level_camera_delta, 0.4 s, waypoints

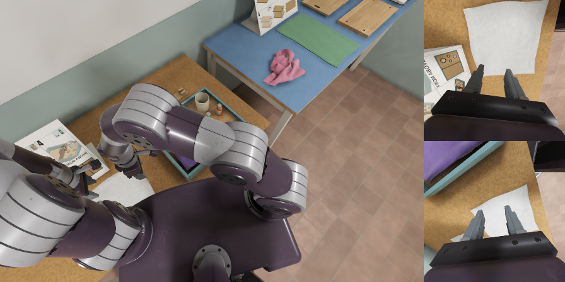R -269 705 224, 0 100 1, 40 1 -92, 45. L -431 707 154, 1 100 1, 40 1 -91, 45. Base. Camera 879, 0 90 44, 100 0 0

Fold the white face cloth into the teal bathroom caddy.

R447500474500469500500 L471500430499468501500 B500500500
